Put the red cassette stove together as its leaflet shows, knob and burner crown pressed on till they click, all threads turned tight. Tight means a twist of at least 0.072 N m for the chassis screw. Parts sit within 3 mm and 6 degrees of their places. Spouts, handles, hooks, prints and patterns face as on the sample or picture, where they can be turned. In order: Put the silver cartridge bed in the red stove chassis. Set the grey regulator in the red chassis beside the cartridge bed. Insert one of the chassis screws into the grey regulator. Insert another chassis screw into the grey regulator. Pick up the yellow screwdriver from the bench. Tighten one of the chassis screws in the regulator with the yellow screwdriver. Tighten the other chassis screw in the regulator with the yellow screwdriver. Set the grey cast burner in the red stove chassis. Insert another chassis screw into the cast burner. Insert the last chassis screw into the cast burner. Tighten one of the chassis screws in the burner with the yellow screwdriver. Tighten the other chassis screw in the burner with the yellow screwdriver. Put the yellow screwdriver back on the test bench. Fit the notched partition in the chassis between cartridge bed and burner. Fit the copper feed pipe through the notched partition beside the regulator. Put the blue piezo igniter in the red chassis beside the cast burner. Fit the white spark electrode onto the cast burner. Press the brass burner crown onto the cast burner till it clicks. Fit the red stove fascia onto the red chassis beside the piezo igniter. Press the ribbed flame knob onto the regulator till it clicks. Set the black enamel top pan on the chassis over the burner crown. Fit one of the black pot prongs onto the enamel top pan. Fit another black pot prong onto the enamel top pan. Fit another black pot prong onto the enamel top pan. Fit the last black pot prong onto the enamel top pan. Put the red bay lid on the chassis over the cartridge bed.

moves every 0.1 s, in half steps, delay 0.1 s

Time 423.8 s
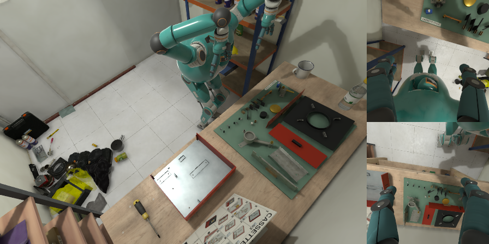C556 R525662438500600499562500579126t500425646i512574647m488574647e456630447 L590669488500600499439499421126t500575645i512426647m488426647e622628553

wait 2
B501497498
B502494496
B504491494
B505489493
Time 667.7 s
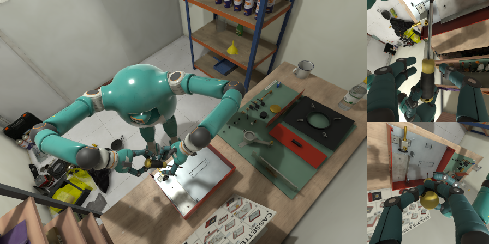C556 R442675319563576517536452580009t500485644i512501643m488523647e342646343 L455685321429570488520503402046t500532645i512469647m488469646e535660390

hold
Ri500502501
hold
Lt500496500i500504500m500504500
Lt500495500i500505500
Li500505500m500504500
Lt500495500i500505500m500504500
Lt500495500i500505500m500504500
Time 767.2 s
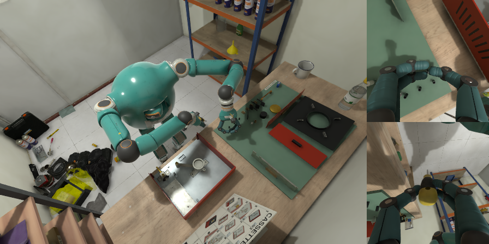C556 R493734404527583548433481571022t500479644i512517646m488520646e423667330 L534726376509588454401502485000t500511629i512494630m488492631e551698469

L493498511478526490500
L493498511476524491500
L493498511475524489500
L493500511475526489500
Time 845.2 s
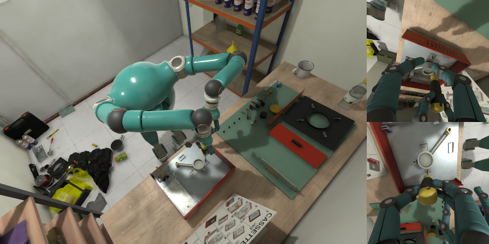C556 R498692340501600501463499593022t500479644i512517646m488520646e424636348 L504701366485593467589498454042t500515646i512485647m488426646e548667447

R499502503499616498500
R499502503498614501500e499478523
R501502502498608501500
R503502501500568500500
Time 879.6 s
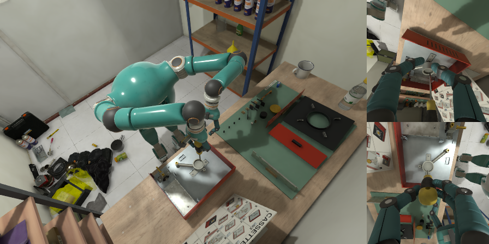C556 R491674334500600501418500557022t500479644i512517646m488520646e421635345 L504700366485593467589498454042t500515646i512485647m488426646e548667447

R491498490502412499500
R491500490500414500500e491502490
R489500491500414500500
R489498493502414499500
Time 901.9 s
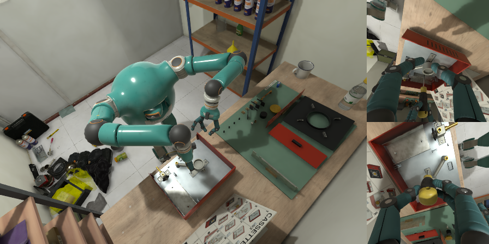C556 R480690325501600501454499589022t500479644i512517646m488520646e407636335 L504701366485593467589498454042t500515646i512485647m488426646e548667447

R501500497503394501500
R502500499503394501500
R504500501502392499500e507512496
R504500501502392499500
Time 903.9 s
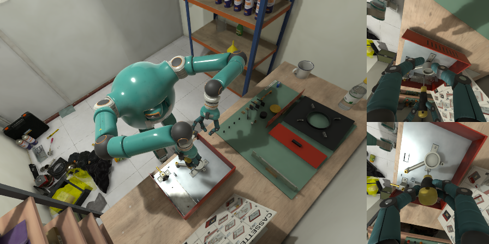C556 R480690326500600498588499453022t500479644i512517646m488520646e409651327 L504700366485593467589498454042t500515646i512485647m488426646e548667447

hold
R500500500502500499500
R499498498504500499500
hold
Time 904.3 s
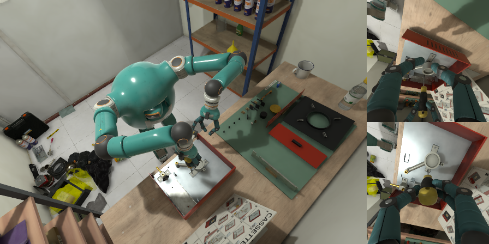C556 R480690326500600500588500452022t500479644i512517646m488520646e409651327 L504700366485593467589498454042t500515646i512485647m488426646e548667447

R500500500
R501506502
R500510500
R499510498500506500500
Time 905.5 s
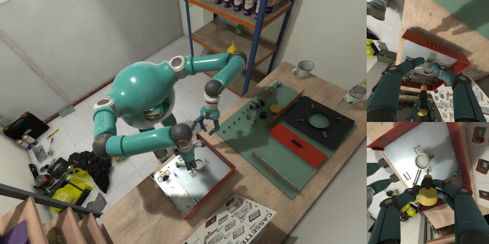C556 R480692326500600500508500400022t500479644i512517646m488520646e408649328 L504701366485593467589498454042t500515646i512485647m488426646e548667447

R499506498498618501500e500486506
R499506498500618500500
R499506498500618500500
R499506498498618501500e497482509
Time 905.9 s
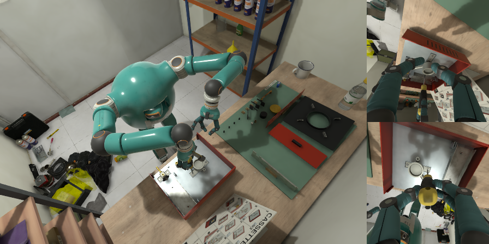C556 R480692326500600500437500423022t500479644i512517646m488520646e408647329 L504700366485593467589498454042t500515646i512485647m488426646e548667447

R500506500498616501500
R500506500498618501500
R497506499498618501500
R497506499500618500500e497480511
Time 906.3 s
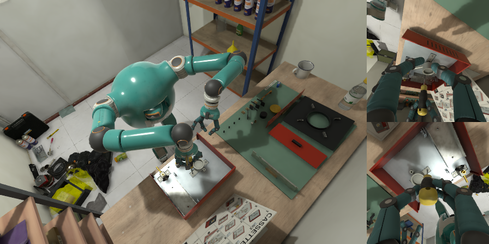C556 R480692326500600499401500510022t500479644i512517646m488520646e408642331 L504700366485593467589498454042t500515646i512485647m488426646e548667447

R499506498500618500500
R500506500498616501500
R500506500498616501500
R500506500500616500500e502482514
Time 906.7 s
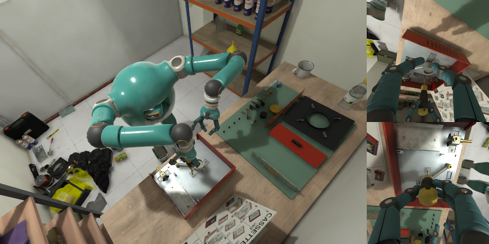C556 R480692326500600499444501583022t500479644i512517646m488520646e407638334 L504700366485593467589498454042t500515646i512485647m488426646e548667447

R498506501500618500500
R500506500500618500500
R500506500500616500500
R500506500500616500500e506480519
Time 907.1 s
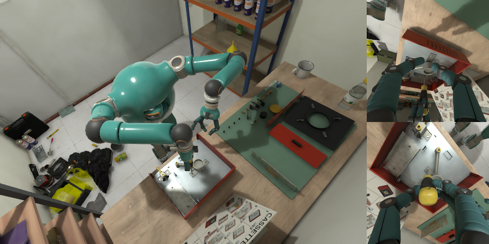C556 R480692326500600500528500596022t500479644i512517646m488520646e408634337 L504700366485593467589498454042t500515646i512485647m488426646e548667447

R500506500500610500500
R499506498500570500500
hold
hold
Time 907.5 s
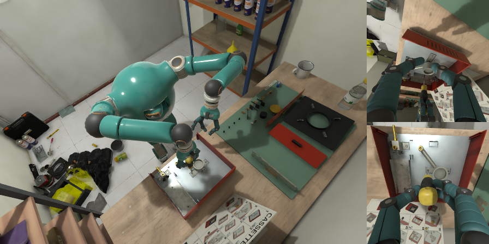C556 R480692326500600500572500570022t500479644i512517646m488520646e408631340 L504700366485593467589498454042t500515646i512485647m488426646e548667447

hold
R500502500500494500500
R500498500500486500500
R500494500500482500500
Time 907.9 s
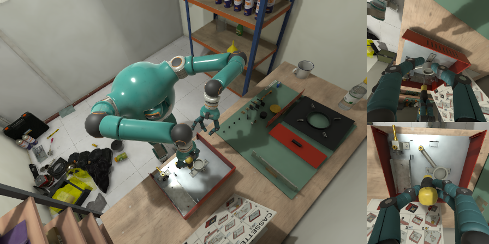C556 R480692326500600500568500573022t500479644i512517646m488520646e408631340 L504700366485593467589498454042t500515646i512485647m488426646e548667447

R500490500500476500500
R500490500500444500500
R499494498502410499500
R499498498502396499500
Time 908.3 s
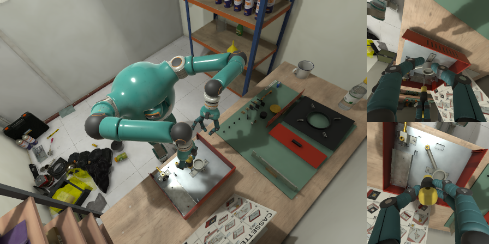C556 R480690326501600500533499594022t500479644i512517646m488520646e408633338 L504700366485593467589498454042t500515646i512485647m488426646e548667447

R499500498503392501500e500516487
R500500500501392502500
R502500499500392500500
R501502497502394499500
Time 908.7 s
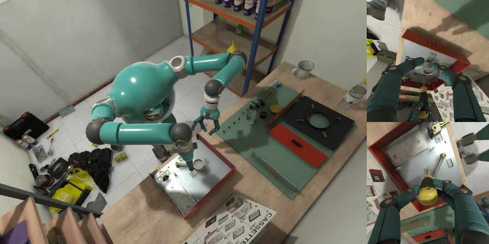C556 R480690325500600500454500589022t500479644i512517646m488520646e407637335 L504700366485593467589498454042t500515646i512485647m488426646e548667447

R499500498503394501500
R500500500501392502500
R503500501502392499500e502512493
R502500499502394499500
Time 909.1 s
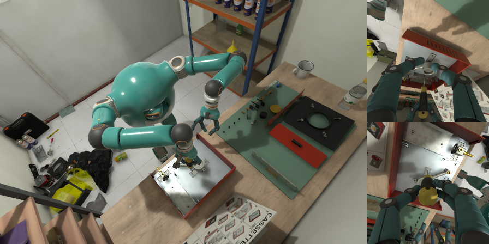C556 R480690325500600501404499528022t500479644i512517646m488520646e408641332 L504700366485593467589498454042t500515646i512485647m488426646e548667447

R502500499500392500500
R502500499501392502500
R503500501503392501500
R503500501502392499500
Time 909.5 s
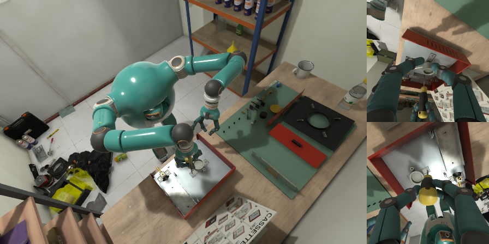C556 R481690325499600500414499449022t500479644i512517646m488520646e409645331 L504700366485593467589498454042t500515646i512485647m488426646e548667447

R501500502502392499500e503510495
R501500502500392500500
R501500502500392500500
R501500502503392501500
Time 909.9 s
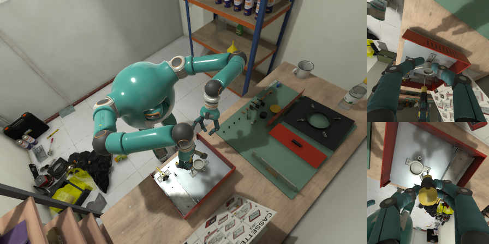C556 R481690325500600499468499405022t500479644i512517646m488520646e409647330 L504700366485593467589498454042t500515646i512485647m488426646e548667447

R501500502503392501500
R500498500502392499500e503510495
R498500501502392499500
R498500501500394500500
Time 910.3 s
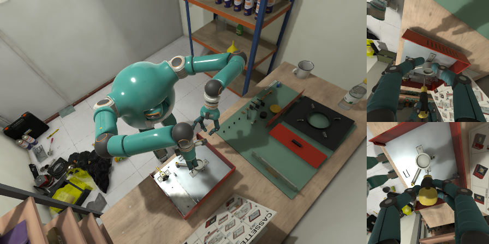C556 R481690325500600500556500417022t500479644i512517646m488520646e410650328 L504700366485593467589498454042t500515646i512485647m488426646e548667447

R499500503501400502500
R501498502500438500500
R500500500500478500500
hold
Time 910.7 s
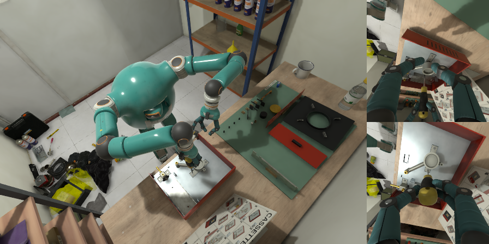C556 R481690326500600499588499453022t500479644i512517646m488520646e410652327 L504700366485593467589498454042t500515646i512485647m488426646e548667447

R500502500
R500506500
R500510500
R500510500500506500500
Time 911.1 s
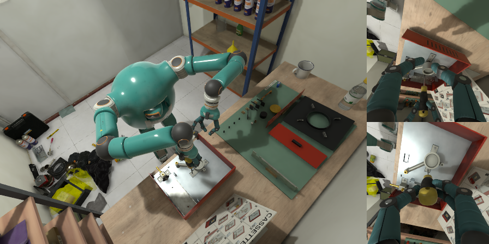C556 R481692326500600499588500452022t500479644i512517646m488520646e410653327 L504700366485593467589498454042t500515646i512485647m488426646e548667447

R500508500500514500500e496494501
R500504500500526500500
R500502500500540500500
R502502499500570500500
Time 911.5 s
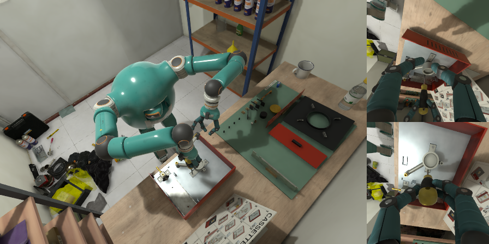C556 R481693326500600499577500436022t500479644i512517646m488520646e409652327 L504700366485593467589498454042t500515646i512485647m488426646e548667447

R501502497500600500500
R502502499497612499500
R500500500497616499500e498482507
R497500499500616500500
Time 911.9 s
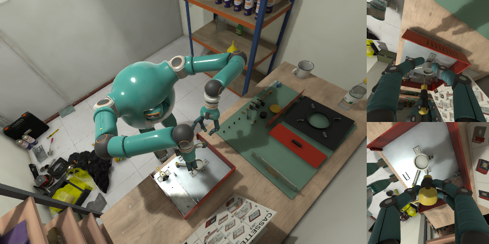C556 R481693326500600499519499402022t500479644i512517646m488520646e409650328 L504700366485593467589498454042t500515646i512485647m488426646e548667447

R499500498500616500500
R499500498498616501500
R499500498498616501500e496484508
R499500498497616499500
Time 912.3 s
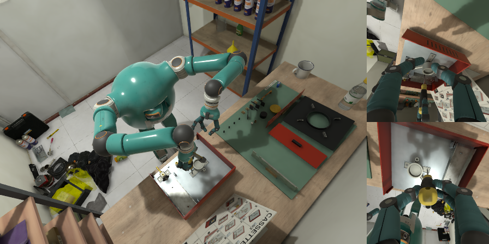C556 R481693325499600500436499423022t500479644i512517646m488520646e409647329 L504700366485593467589498454042t500515646i512485647m488426646e548667447

R497500499497616499500
R498500501497614499500e494482508
R498500501500614500500
R498500501500616500500
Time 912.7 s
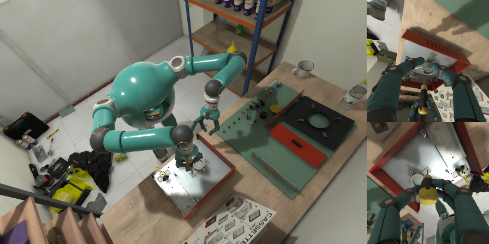C556 R481693325500600501401500510022t500479644i512517646m488520646e408643331 L504701366485593467589498454042t500515646i512485647m488426646e548667447

R497500499498616501500e495478512
R498500501498616501500
R499500503497616499500
R501500502497614499500
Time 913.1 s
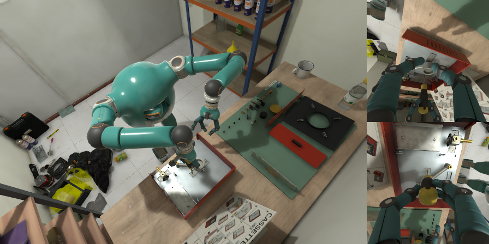C556 R480693325500600500445500583022t500479644i512517646m488520646e407638333 L504700366485593467589498454042t500515646i512485647m488426646e548667447

R500500500498616501500
R501500502500616500500e502478518
R501500502497616499500
R501500502497614499500
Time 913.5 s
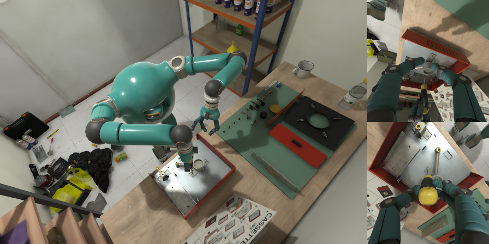C556 R480693326501600500529500596022t500479644i512516646m488520646e407634337 L504701366485593467589498454042t500515646i512485647m488426646e548667447

R500500500498606501500
R500500500500568500500
R500500500500524500500
hold
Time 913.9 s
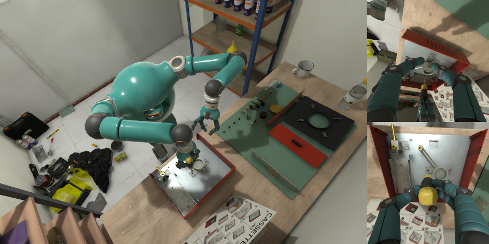C556 R480693326501600500572499569022t500479644i512516646m488520646e408632339 L504700366485593467589498454042t500515646i512485647m488426646e548667447

hold
hold
R500496500500492500500
R500492500500484500500
R500488500500482500500
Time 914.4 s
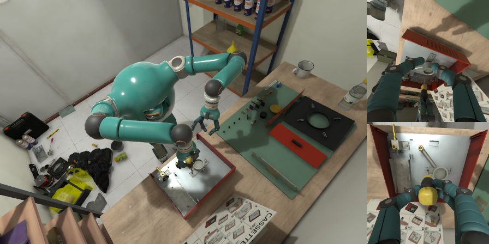C556 R480692326501600500568499573022t500479644i512517646m488520646e408632339 L504700366485593467589498454042t500515646i512485647m488426646e548667447

R500488500500476500500
R499492498500446500500
R499496498503412501500e499512490
R499498498503396501500
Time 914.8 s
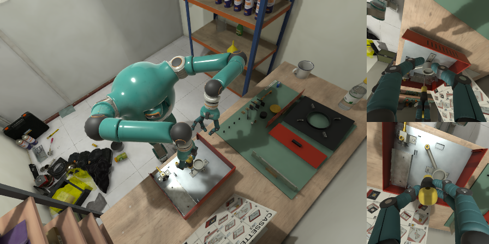C556 R480690325501600500533499594022t500479644i512517646m488520646e408633338 L504700366485593467589498454042t500515646i512485647m488426646e548667447

R500500500500392500500
R499500498500392500500
R500500500503392501500
R502500499503394501500e503516491
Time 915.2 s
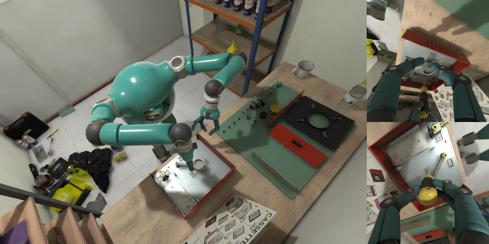C556 R480690325500600501454499589022t500479644i512517646m488520646e407638334 L504700366485593467589498454042t500515646i512485647m488426646e548667447

R502500499502392499500
R502498499500392500500
R499500498500394500500
R500500500503392501500
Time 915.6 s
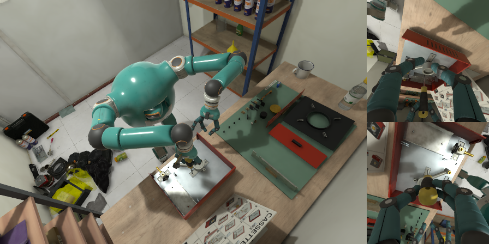C556 R480690325500600500404500528022t500479644i512517646m488520646e408641332 L504700366485593467589498454042t500515646i512485647m488426646e548667447

R502500499503392501500e507512496
R503500501500392500500
R503500501500392500500
R501500502502392499500
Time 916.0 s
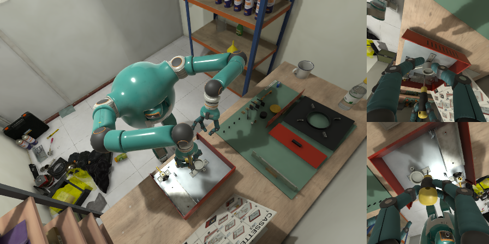C556 R481690325499600500414499449022t500479644i512517646m488520646e409645330 L504700366485593467589498454042t500515646i512485647m488426646e548667447

R501500502503394501500
R500500500501392502500
R503498501502392499500e503508497
R501500502502392499500
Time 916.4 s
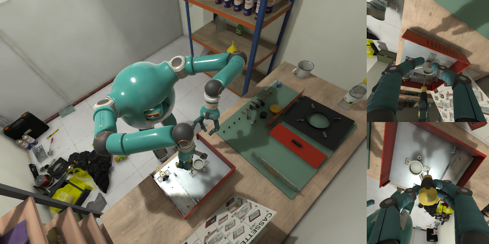C556 R481690325499600500468499405022t500479644i512517646m488520646e410647329 L504700366485593467589498454042t500515646i512485647m488426646e548667447

R499500503500392500500
R499500503500392500500
R501498502503394501500
R500500500503394501500
